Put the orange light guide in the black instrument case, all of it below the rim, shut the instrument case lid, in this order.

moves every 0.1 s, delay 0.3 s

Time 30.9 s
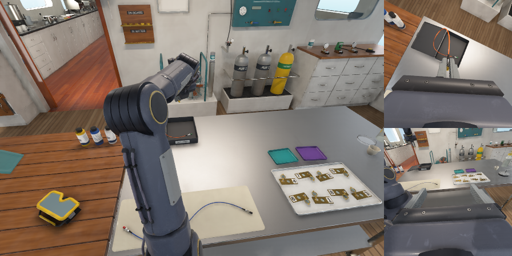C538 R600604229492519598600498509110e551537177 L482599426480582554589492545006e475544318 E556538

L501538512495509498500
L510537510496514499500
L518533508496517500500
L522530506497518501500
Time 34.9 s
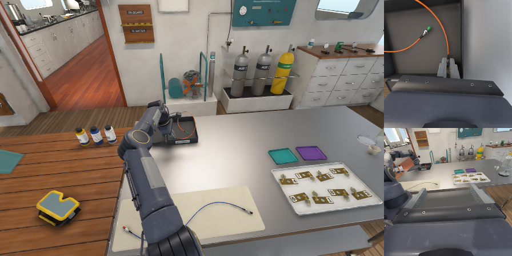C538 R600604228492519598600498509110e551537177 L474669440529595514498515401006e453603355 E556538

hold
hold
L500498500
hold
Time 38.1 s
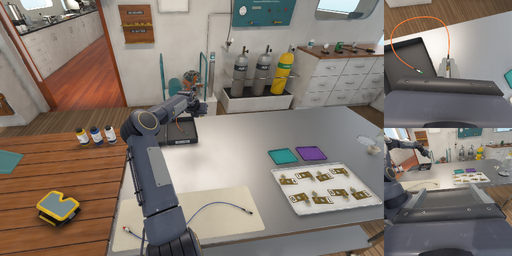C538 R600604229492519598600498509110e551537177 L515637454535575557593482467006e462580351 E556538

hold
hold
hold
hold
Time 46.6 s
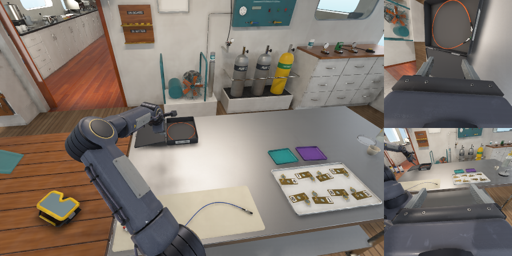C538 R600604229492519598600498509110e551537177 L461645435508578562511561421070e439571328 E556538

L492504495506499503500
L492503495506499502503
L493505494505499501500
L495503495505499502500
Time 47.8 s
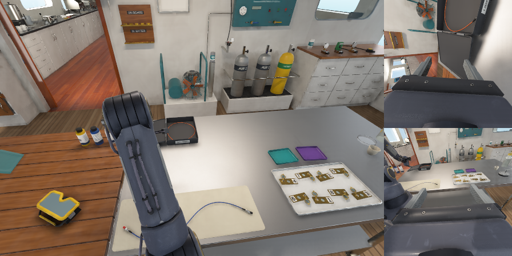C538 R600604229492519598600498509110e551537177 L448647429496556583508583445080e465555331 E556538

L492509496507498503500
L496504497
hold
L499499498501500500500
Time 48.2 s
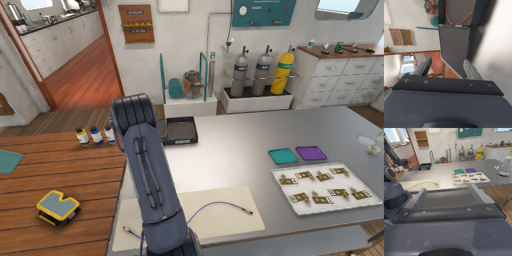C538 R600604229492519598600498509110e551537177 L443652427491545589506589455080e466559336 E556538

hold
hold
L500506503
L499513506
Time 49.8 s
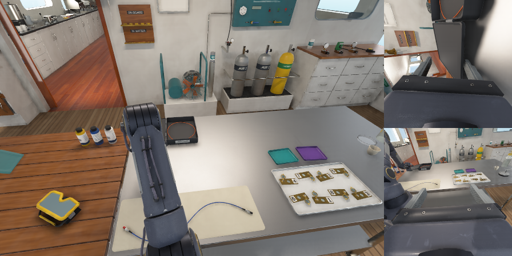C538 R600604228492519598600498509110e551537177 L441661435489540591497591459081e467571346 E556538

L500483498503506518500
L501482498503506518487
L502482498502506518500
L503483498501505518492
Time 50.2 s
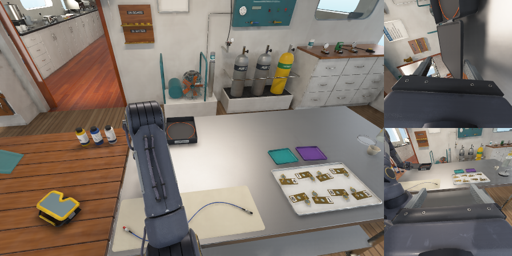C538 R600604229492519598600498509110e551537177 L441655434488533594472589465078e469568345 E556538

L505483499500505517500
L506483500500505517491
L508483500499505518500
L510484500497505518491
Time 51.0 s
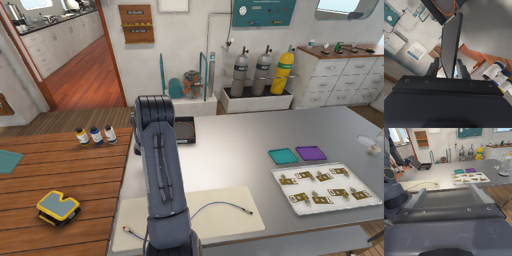C538 R600604229492519598600498509110e551537177 L445641434489526596426562474040e477561341 E556538

L517490501494506516500e506490489
L518491502494506516500e509491491
L518494501493506516500e514493494
L516495501493506516500e517495496
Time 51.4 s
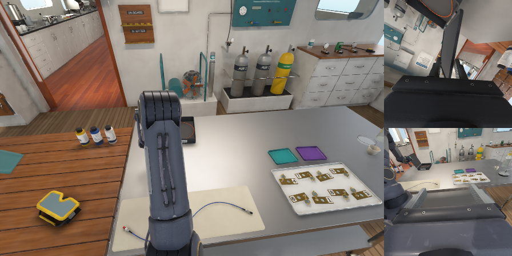C538 R600604229492519598600498509110e551537177 L452636435489531594411539477032e481556337 E556538

L516497501493507516500e519497498
L516499502493507516500e520499499
L517500502494507516500e521500501
L518502502494508515500e523502501
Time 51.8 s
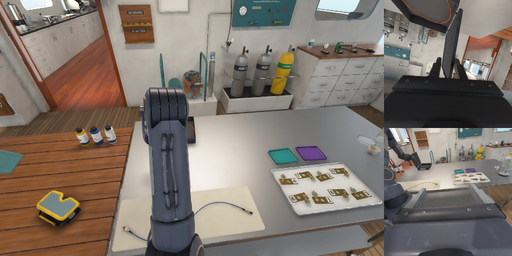C538 R600604229492519598600498509110e551537177 L459634436489538592403514483032e486553334 E556538

L520504502493508515500e525504502
L522506502493508515500e527505502
L523507502494509515500e528506503
L523509502494509515500e528508503
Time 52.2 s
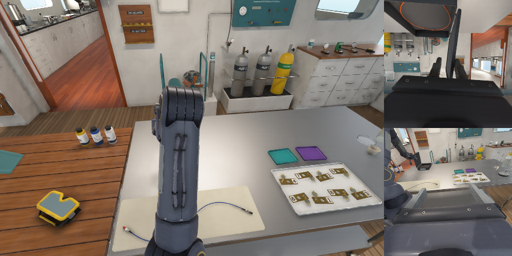C538 R600604229492519598600498509110e551537177 L466634437490544589401490493032e495553334 E556538

L522511502493509515500e527510503
L522512501493509515500e526511503
L520513501495510515500e528514504
L519515501496510515500e532518505
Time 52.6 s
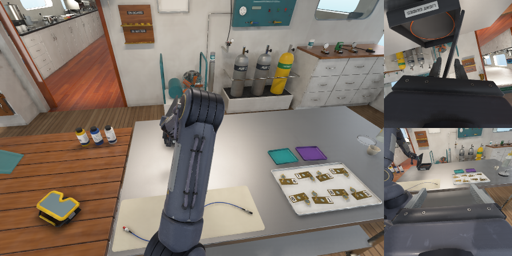C538 R600604229492519598600498509110e551537177 L476638438490551586405468508032e506556335 E556538

L519518501497510515500e537525505
L518519501498510514500e541531505
L516521500498510515500e542536504
L514521499499510515500e540540503
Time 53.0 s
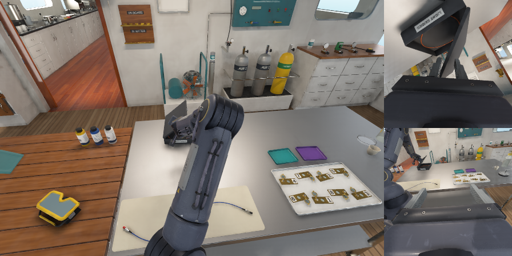C538 R600604229492519598600498509110e551537177 L485644439490556583417449524032e518562337 E556538

L511520498499509513500e536541501
L508518496499508512500e531539499
L505513493499506508500e524530496
L503509489500504505500e519522494
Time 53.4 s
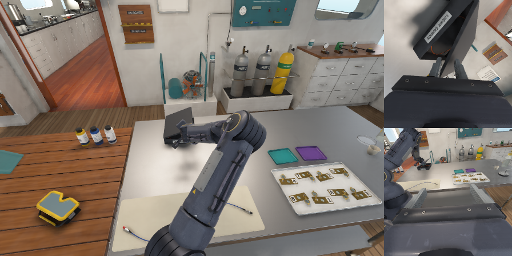C538 R600604229492519598600498509110e551537177 L492653440490556582435434537032e535576338 E556538

L502503484e519516490
L502499479e520514486
L502497480e518512486
L501497484e512507489
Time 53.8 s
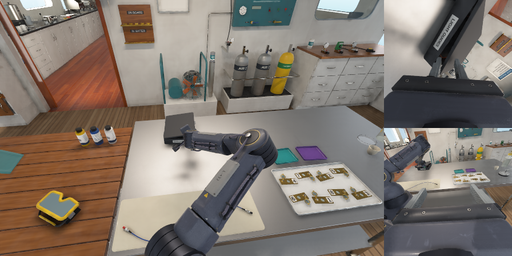C538 R600604228492519598600498509110e550537177 L494659437491556582448427544032e546589337 E556538

L500498490e506503494
hold
hold
hold
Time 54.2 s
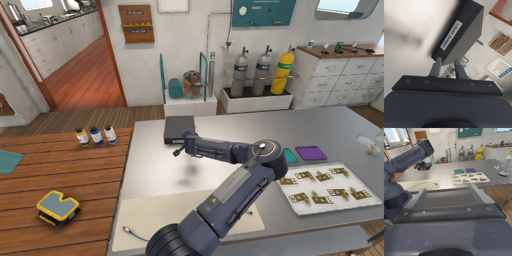C538 R600604228492519598600498509110e550537177 L496659429491556583448426544032e553594332 E556538

hold
hold
L499500500
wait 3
L500495497499499499506
L500490496499498497520
L500483493499496495500
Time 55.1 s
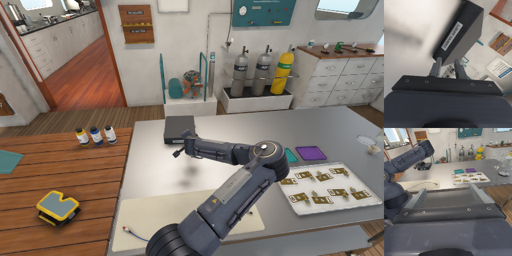C538 R600604228492519598600498509110e551537177 L495659429491556583448426544032e553595332 E556538

L499478491499495494540
L500470489498494492500
L500465488498493490540
L501463487498493489529
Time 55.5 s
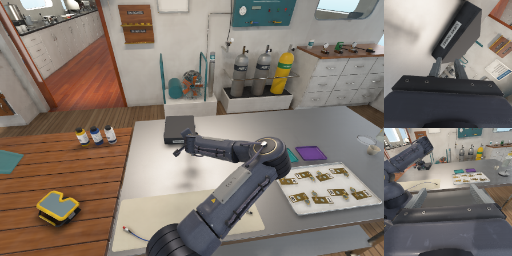C538 R600604228492519598600498509110e551537177 L496655427490557581444429543034e552588330 E556538

L501465487497493490527e460442475
L501471489497494492500e458450477
L500476492498495494505e461462481
L500483494499496495500e472475487
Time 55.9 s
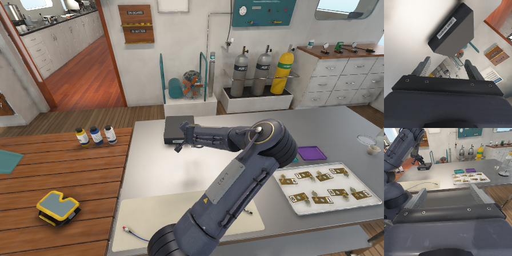C538 R600604229492519598600498509110e551537177 L496641422491561579431439539092e543567322 E556538

L500488496e482485491
L499494498500499499500
L499498499
hold
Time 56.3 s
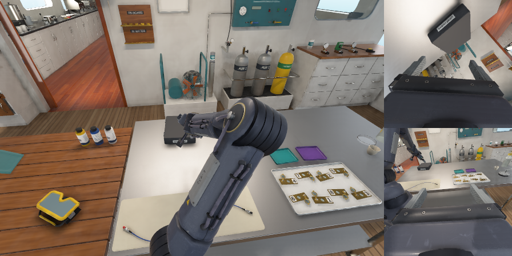C538 R600604229492519598600498509110e551537177 L497632419491564576423447535110e528550314 E556538

hold
hold
hold
hold
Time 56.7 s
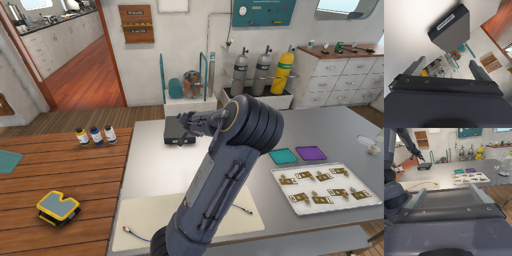C538 R600604229492519598600498509110e551537177 L497630418491564576422448534110e526549313 E556538

hold
hold
hold
hold
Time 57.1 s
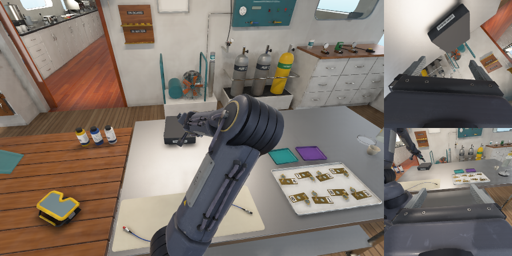C538 R600604229492519598600498509110e551537177 L497630418491564576422448534110e526549313 E556538

hold
hold
hold
hold
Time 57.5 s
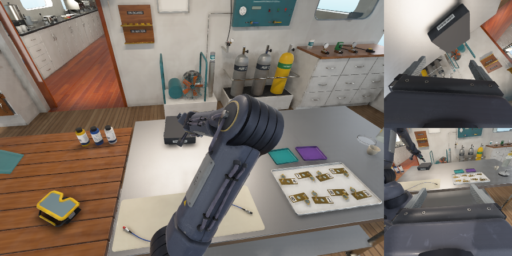C538 R600604229492519598600498509110e551537177 L497630418491564576422448534110e526549313 E556538

done
